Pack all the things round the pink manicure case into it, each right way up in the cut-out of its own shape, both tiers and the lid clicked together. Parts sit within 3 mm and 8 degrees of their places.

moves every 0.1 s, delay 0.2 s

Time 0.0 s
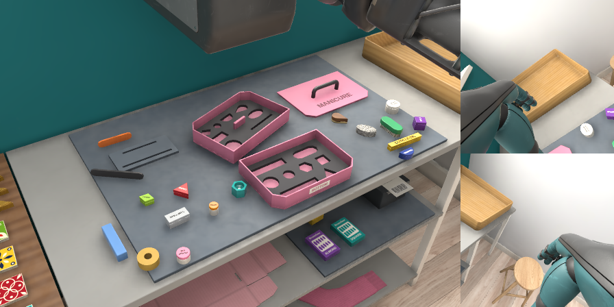C540 R647619431501600501585499553096t515488623i521606624m504606625r487607622e584565337 L591633540500600500415501448096t515512623i521394624m504394625r487393622e485610547

hold
R498501502500499500500 L502501495497500500500
R495504504500498499500 L505503486492501500500
R492507508501496499500 L509504475486502499500
R488510511502495498500 L512504465481503498500
R485512515502493497500 L513501457477503497500
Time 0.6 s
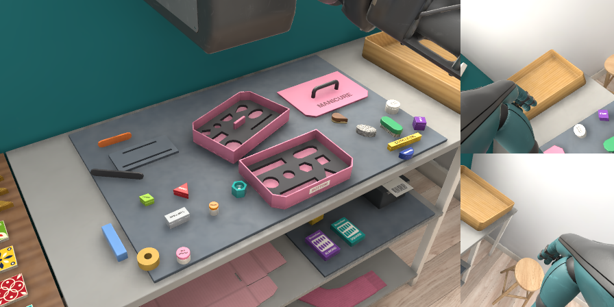C540 R646620433502600501584498554096t515488623i521606624m504606625r487607622e583566338 L592634536500600493414497449096t515512623i521394624m504394625r487393622e486611546

R482513517503492497500 L513498451473503496500
R481514520504491497500 L512493450471503495500
R480513522505490496500 L509489451471502494500
R479513525506489495500 L506484455471500493500e496510481
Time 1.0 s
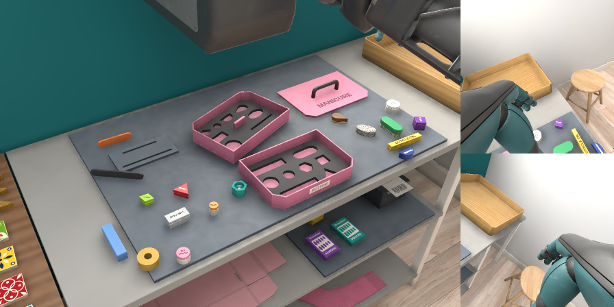C540 R640625439505600505578493562096t515488623i521606624m504606625r487607622e583568338 L598634516504592460412484456096t515512623i521394624m504394625r487393622e489615539

R477513527507487495500 L503480459471499492500e491507491
R475512527508487495500 L499479466474497492500e487508492
R476511527508488495500 L496480474477496492500e483509490
R478510523508489496500 L494483482481495493500e482507496
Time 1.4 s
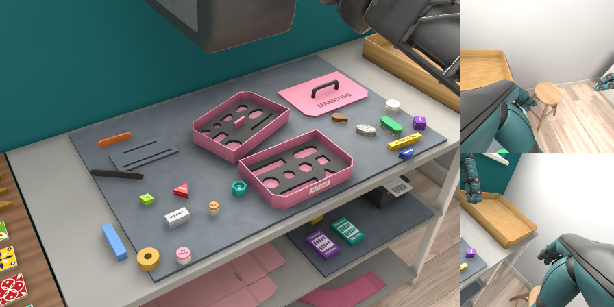C540 R631631450510598514566483573096t515488623i521606624m504606625r487607622e582573339 L600626497512568427410477464096t515512623i521394624m504394625r487393622e488618531

R481508519507491496500 L493487490486496495500e483504500
R488504512504494497500 L495492496491497497500e488503500
R494501505
hold
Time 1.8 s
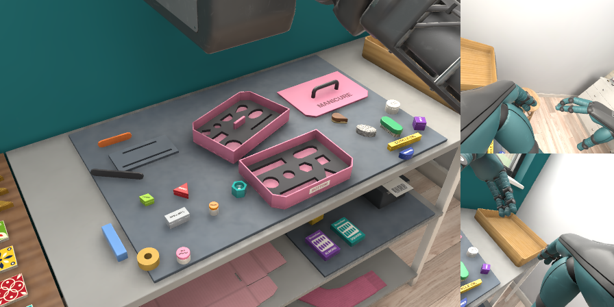C540 R622634459514596526553471579096t515488623i521606624m504606625r487607622e581579341 L598619490522547414410477464096t515512623i521394624m504394625r487393622e481621529

hold
hold
R500497500 L500498500
R500491500e500491500 L500491500e499492499
R501485500e500484500 L500485500e499485499
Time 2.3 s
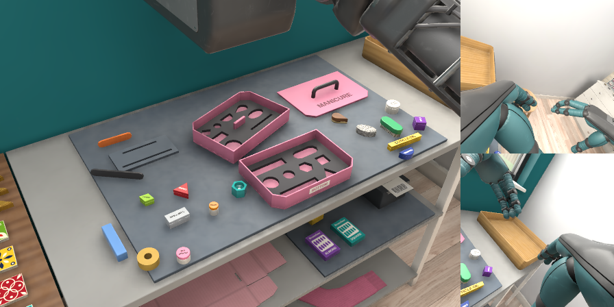C540 R622634460514596526552471580096t515488623i521606624m504606625r487607622e580579341 L598618490523545414410476464096t515512623i521394624m504394625r487393622e480622529

R501485500e500483500 L500485500e498483500
R500493500 L500493500500500500500e499491500
hold
hold
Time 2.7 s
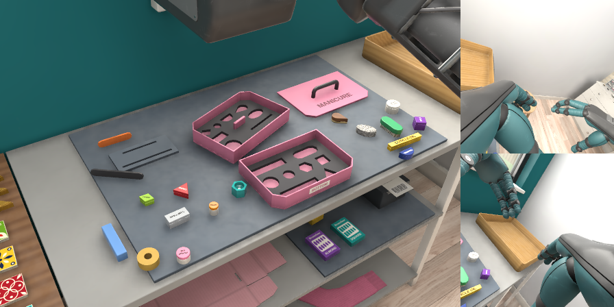C540 R622629460514596526552471580096t515488623i521606624m504606625r487607622e580574341 L598613490523545414410477464096t515512623i521394624m504394625r487393622e480617529

hold
hold
R498502500502499500500 L507503503500498498500
R494505500504499500500 L515508507499496496500
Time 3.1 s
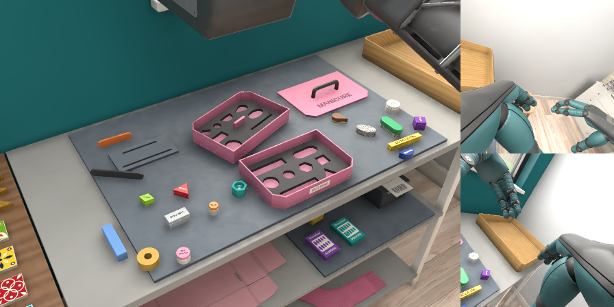C540 R622629460514596526552471580096t515488623i521606624m504606625r487607622e580574341 L598613490523545414410477464096t515512623i521394624m504394625r487393622e480616529

R489508502507498500500 L520517509499493493500
R482509506510497499500 L519526510500489491500e493504493
R472509510513496499500 L506536510503485488500e476507491
R464507513514496499500 L488542510507483487500
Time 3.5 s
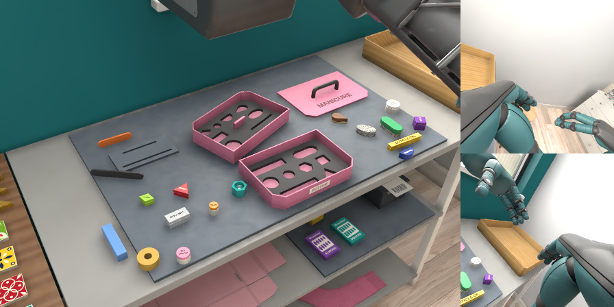C540 R619631461513593533550465579096t515488623i521606624m504606625r487607622e579575340 L605617493532542415411483458096t515512623i521394624m504394625r487393622e480617527

R462504513512497498500 L468542509512483490500
R466502511510499498500 L456537509515484494500
R470501510507501499500 L449529510517486498500e440504461
R473502508504502499500 L445523510519488501500e441497462
